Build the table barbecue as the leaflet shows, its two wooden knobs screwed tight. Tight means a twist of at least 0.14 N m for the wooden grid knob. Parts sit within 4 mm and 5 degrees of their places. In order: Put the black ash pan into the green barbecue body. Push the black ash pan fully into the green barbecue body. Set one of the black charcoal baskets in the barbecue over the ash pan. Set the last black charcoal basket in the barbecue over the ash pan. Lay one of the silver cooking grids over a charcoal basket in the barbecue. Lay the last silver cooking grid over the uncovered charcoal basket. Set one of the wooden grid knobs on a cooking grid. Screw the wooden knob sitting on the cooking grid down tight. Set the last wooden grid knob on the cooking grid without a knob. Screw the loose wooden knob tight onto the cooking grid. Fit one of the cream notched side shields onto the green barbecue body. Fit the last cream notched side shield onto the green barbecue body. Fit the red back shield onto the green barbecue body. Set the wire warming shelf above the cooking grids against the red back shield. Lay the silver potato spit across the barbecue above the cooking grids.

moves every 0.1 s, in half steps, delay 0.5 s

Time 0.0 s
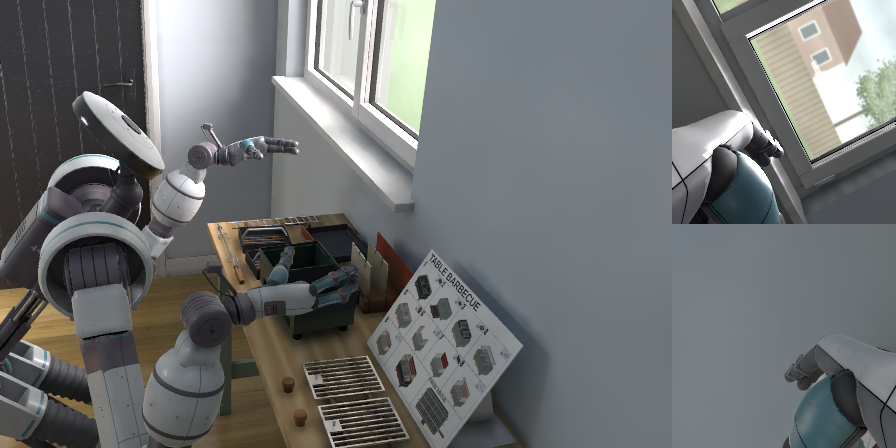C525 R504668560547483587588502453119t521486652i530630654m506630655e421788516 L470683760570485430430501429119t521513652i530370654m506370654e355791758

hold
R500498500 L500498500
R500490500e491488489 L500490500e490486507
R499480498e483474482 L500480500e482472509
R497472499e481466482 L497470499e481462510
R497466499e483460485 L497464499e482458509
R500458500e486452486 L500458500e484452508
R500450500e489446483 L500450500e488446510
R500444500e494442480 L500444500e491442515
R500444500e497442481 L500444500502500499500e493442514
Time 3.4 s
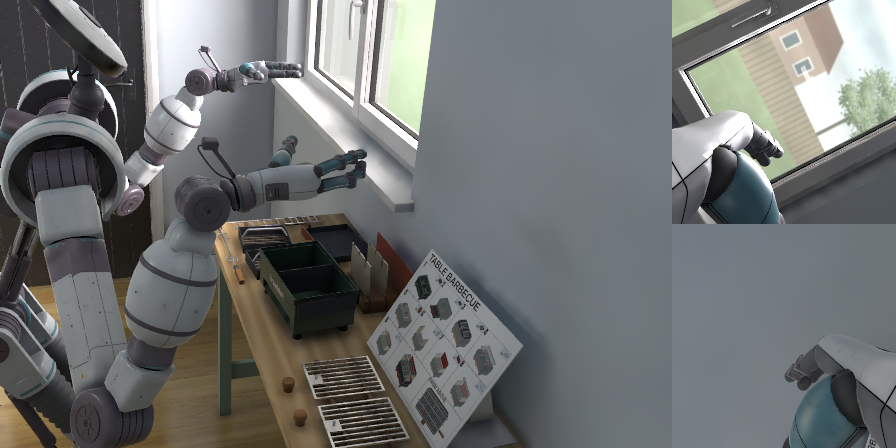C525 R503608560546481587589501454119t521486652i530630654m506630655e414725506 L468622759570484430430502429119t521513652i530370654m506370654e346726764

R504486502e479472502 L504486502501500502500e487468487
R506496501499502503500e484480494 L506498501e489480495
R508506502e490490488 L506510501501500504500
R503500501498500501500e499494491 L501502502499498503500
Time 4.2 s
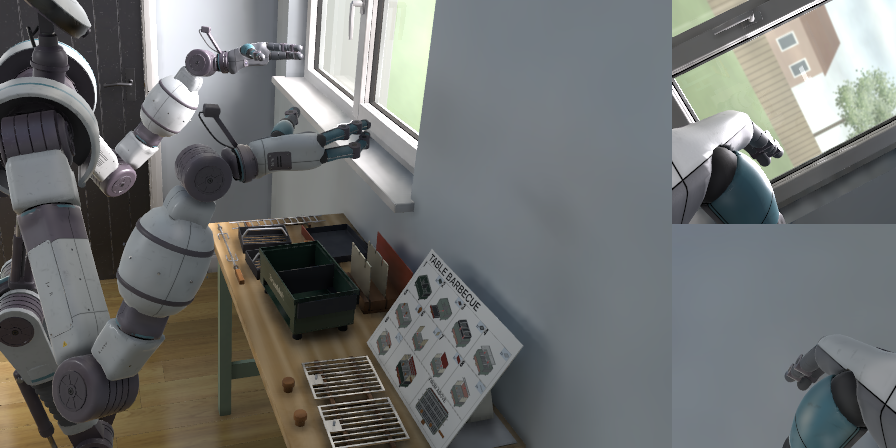C525 R503595560546482587588501453119t521486652i530630654m506630655e407709507 L469609759570484430429502429119t521513652i530370654m506370654e342709759

B489497510
B476494523
B467491533
B467491532
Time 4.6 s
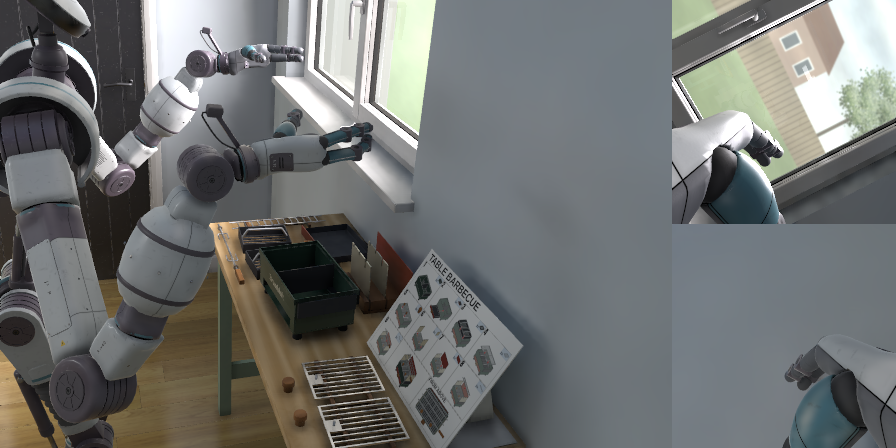C525 R504596560546483587588502453119t521486652i530630654m506630655e407708506 L470611760570485431430501429119t521513652i530370654m506370654e342709759

B479495520
hold
hold
hold
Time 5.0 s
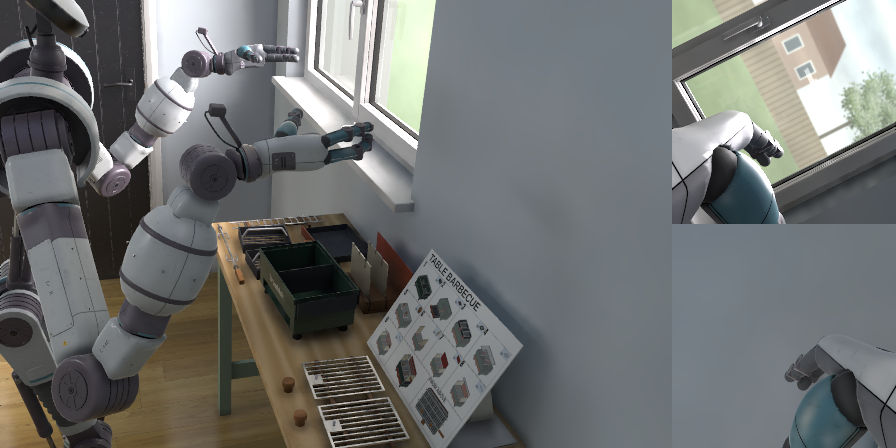C525 R505596562545483588589503455119t521486652i530630654m506630655e406709506 L467612761572485432431500428119t521513652i530370654m506370654e334709757

hold
hold
hold
hold
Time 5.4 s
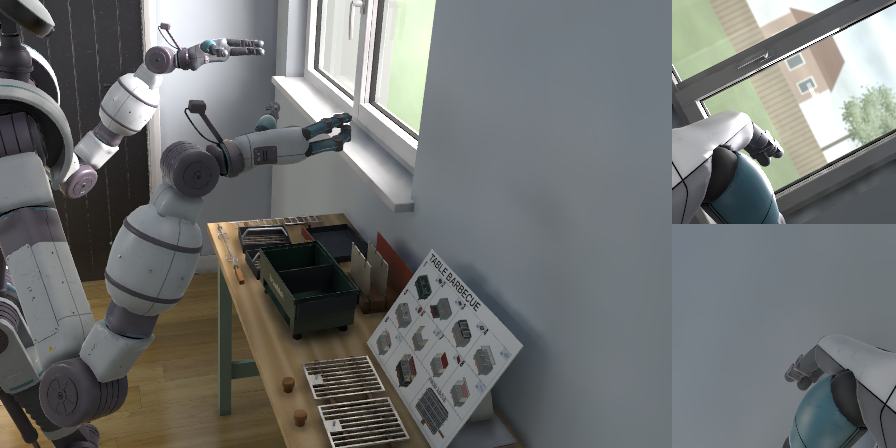C525 R495594565538482591592502461119t521486652i530630654m506630655e405708505 L442609761577485438437502422119t521514652i530370654m506370654e317709751

hold
hold
hold
R496498498 L514514496506496506500t500498501i500502501m500502500
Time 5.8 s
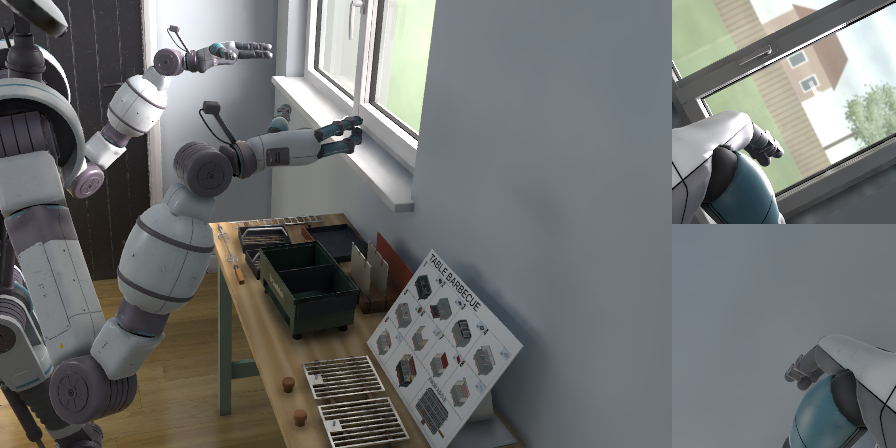C525 R499596568539483591592502461119t521486652i530630654m506630655e406708505 L446610763576485437437501423119t521514652i530370654m506370654e319709751

L534534494513492513500t500495501i500506501m500506500
L554554495520488520500t500492501i500508501m500509500
L563566497524486522500t500490501i500509500m500510500
L559572499527484523500t500489500i500509500m500511500
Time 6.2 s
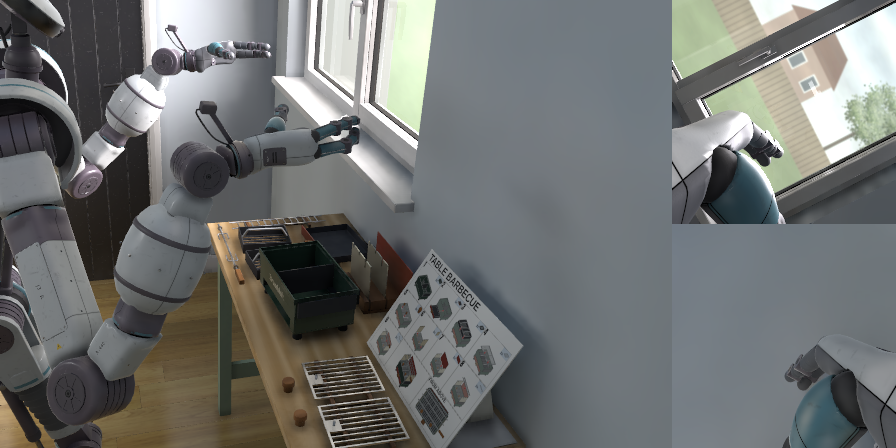C525 R498596567539483591592502461119t521486652i530630654m506630655e406708505 L446611763576485437437501423119t521514652i530370654m506370654e318709751

L550574500529486522500t500489500i500510500m500511500
L540574502530486521500t500490500i500510500m500511500
L534578504532486520500t500490500i500511500m500511500
L529580507532488520500t500489500i500511500m500511500
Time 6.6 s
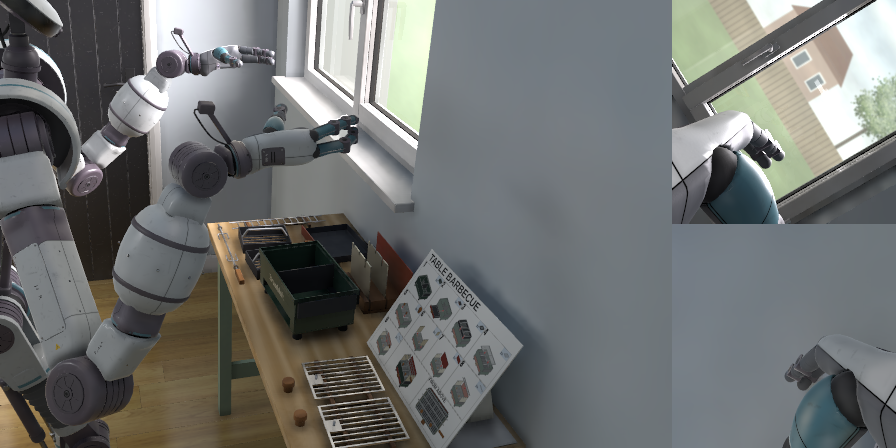C525 R498595567539483591592502461119t521486652i530630654m506630655e406709505 L452617762580496440440503420112t522508653i530377655m506376654e319707753

L524582511532488520500t500490500i500511500m500511500
R500500500 L516582513534490518500t500490500i500510500m500510500
L509580513534492516500t500491500i500510500m500510500
L503580515534492516500t500491500i500506500m500506500
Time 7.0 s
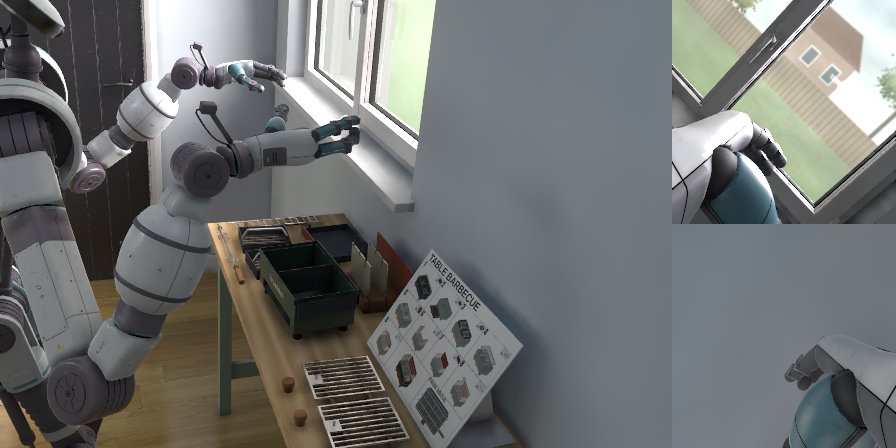C525 R498596567539483591592502461119t521486652i530630654m506630655e406709505 L464634763584520450448511415084t522495653i530390655m506390654e320706754

L498582518534492516500t500491500i500506500m500505500
L492580520535494517500t500497500i500505500m500505500
L485580522535498517500t500497500
L478580524534498516500t500496499i500504499e447490506
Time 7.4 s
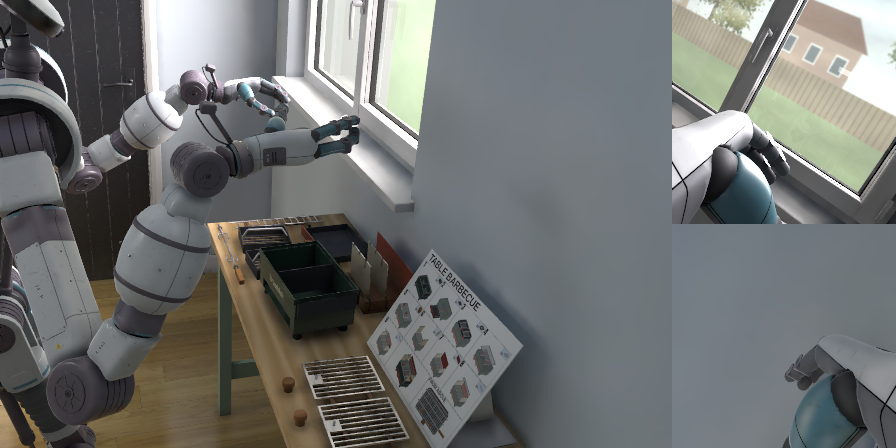C525 R498596567539483591592502461119t521486652i530630654m506630655e406709505 L469652765584542465452524415058t522482653i530404655m506404655e318706754

L472580526536500515500t500499500i500501500e444488506
L466580525537502516500t500499500i500499500e441486505
L462578525534502516500e440484504
L454576528534504516500e434480505
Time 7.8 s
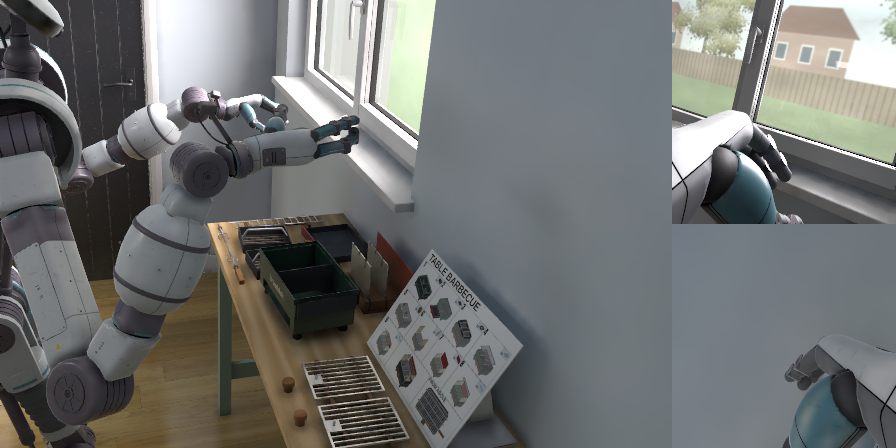C525 R498596567539483591592502461119t521486652i530630654m506630655e406709505 L468670770579558482453540421040t522472653i530412655m506412655e312707752

L449578529534506518500e432476506
L442576529534506518500e431470507
L439568528531508518500e431466507
L442564524527508516500e436464509
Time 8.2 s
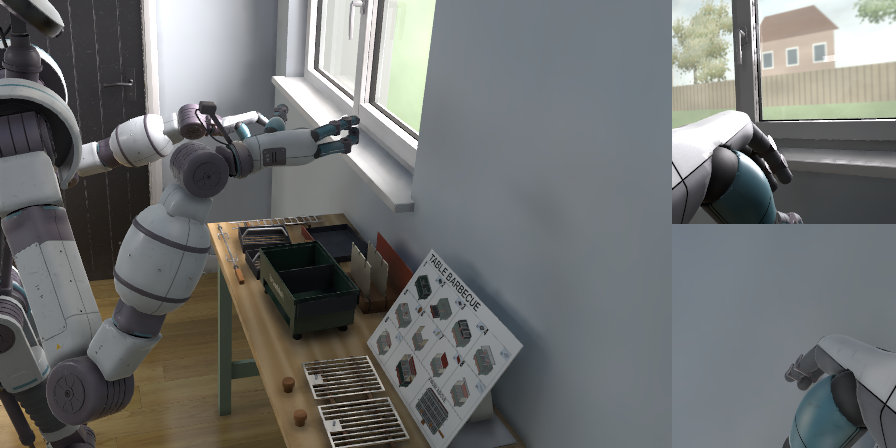C525 R498596567539483591592502461119t521486652i530630654m506630655e406709505 L462687776572569498448553434036t522470653i530415655m506414654e301705754

L448554522523508513500e445466508
L456542517517506511500
L466530513513504508500
L481518508506502506500
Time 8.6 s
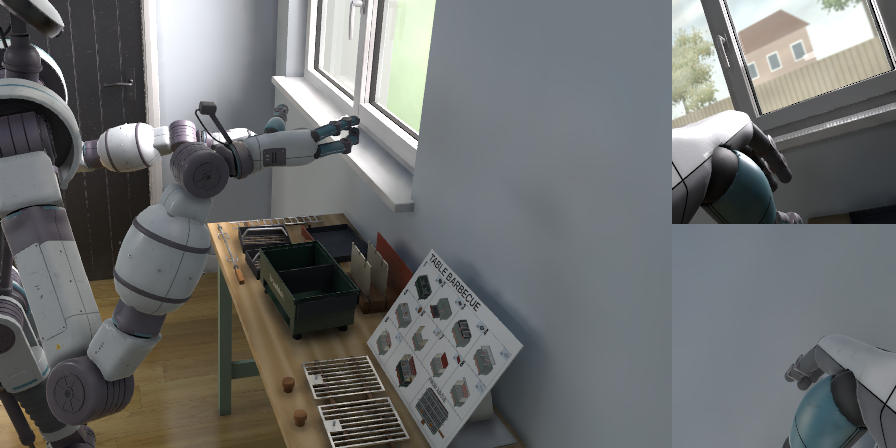C525 R498596567539483591592502461119t521486652i530630654m506630655e406709505 L453701781565575512440560448036t522470653i530414655m506414654e287701755

hold
hold
hold
hold
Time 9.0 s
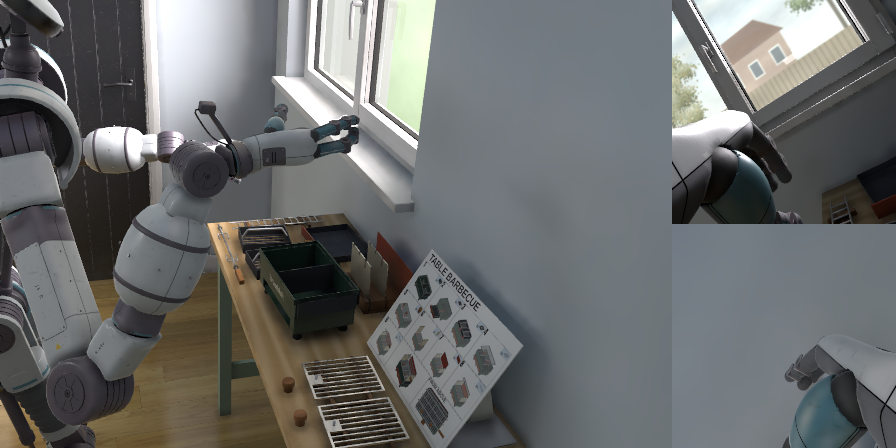C525 R498596567538483591592502461119t521486652i530630654m506630655e406709505 L441714787558578524431563463036t522470653i530414655m506414654e276694755

R499500503
R500498507504496502500
R500496514507494503500e504494495
R500494522511490505500e503492491
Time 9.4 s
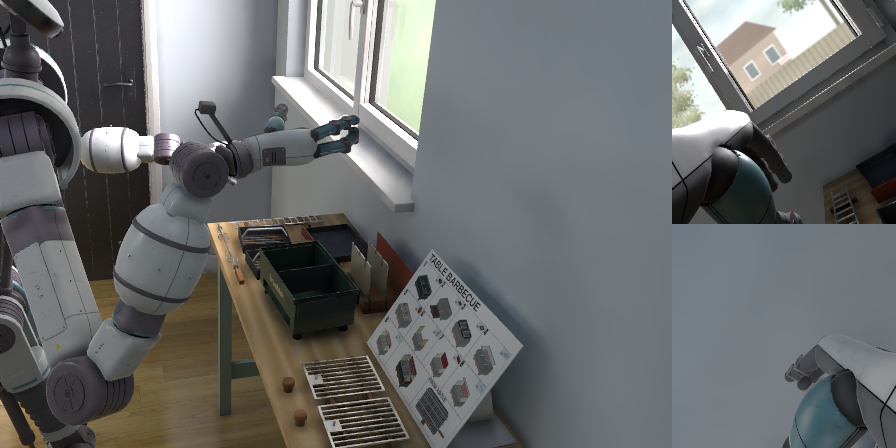C525 R498596567539483591592502461119t521486652i530630654m506630655e406709505 L437717788556579526429562467036t522470653i530414655m506414654e273693756

R500494529514486507500e505490489
R499492534518482510500e507488493
R499492542522480512500e508486490
R499490546527478516500e509484489
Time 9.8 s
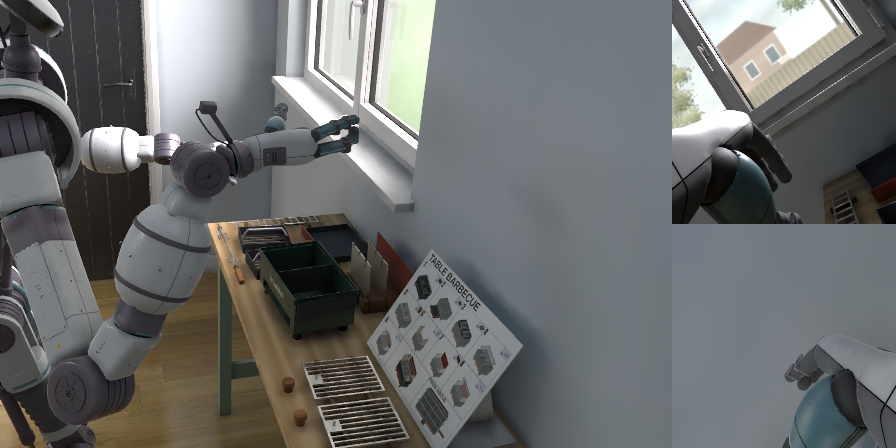C525 R498595568537481591593504463119t521486652i530630654m506630655e406709505 L437717788556579526429562466036t522470653i530414655m506414654e274693756

R501494552530474521500e510482486
R500492555533470524500e513480484
R500496558533468528500e512476482
R500500558536466533500e512476482
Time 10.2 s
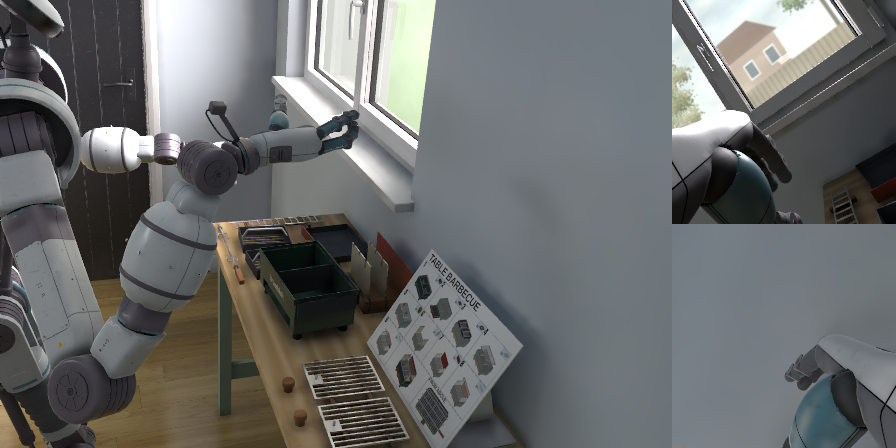C525 R498594574530475592595511472119t521486652i530630654m506630655e407707504 L437717788556579526429562466036t522470653i530414655m506414654e274693756

R500500558539466537500e513472480
R505510559539464544500e512472478
R509512557540464550500e513468477
R510518556542464556500e513466477
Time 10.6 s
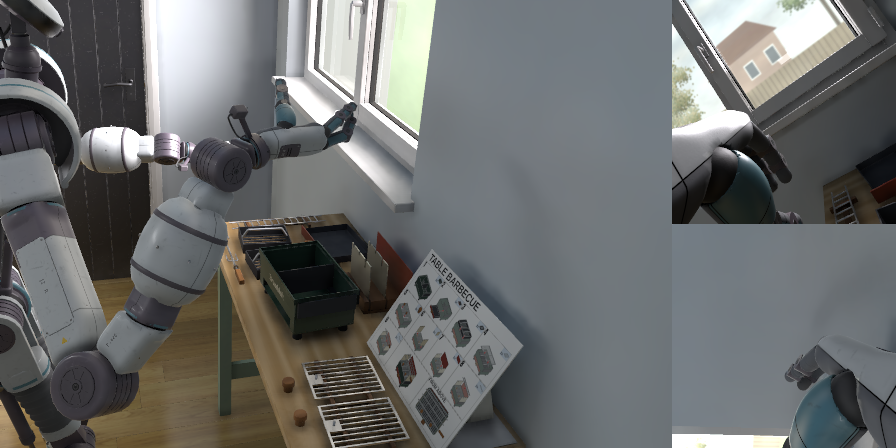C525 R497591586516456588595530497119t521486652i530630654m506630655e410703501 L437717788556579526429562466036t522470653i530414655m506414654e274693756

R516528554542464561500e512464475
R520534552543464565500e512462475
R525542548542464571500e512460475
R528554546541466576500e511458473
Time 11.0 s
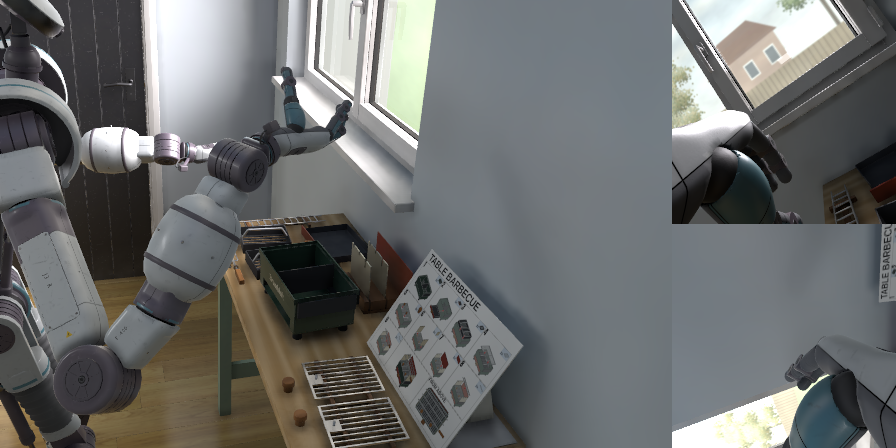C525 R497591597510437577579552532119t521486652i530630654m506630655e412698497 L437717788556579526429562466036t522470653i530414655m506414654e274693756

R531564540540470579500e511458473
R533572536540474582500e508458473
R536582529539476584500e508456473
R535586525540478586500e508454476
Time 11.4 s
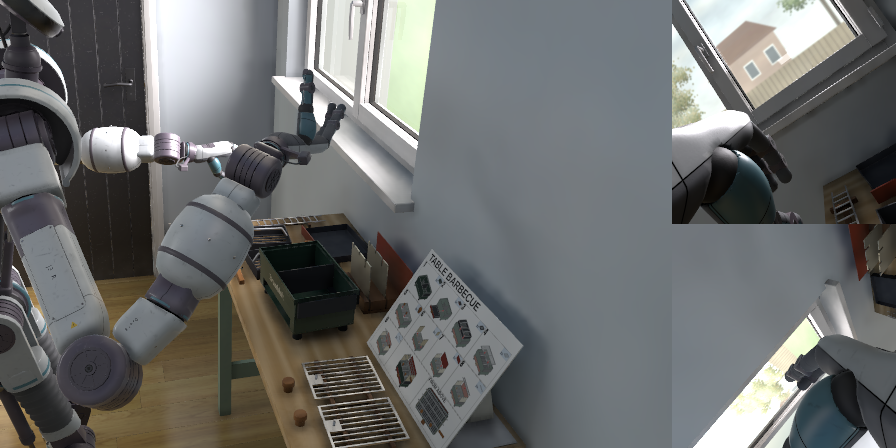C525 R501596608525422558540563567119t521486652i530630654m506630655e415691493 L438717788556579526429562466036t522470653i530414655m506414654e274693756

R538602518540482589500e505456475
R535606510538488587500e505456475
R534612501537492586500
R532616493537496586500
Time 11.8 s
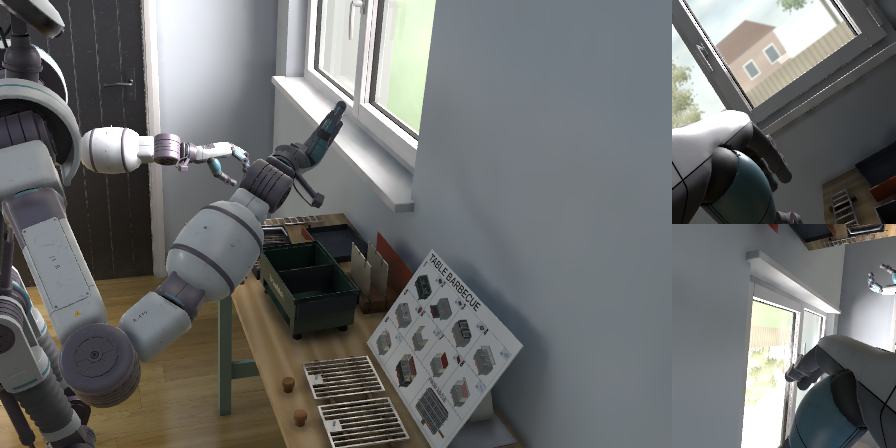C525 R510610615557431544490547588119t521486652i530630654m506630655e417683488 L437717788556579526429562466036t522470653i530414655m506414654e274693756

R528614484539500584500e502454477
R527616475538506580500e501452476
R522618468536510577500e500454478
R518614462536514572500e500454478
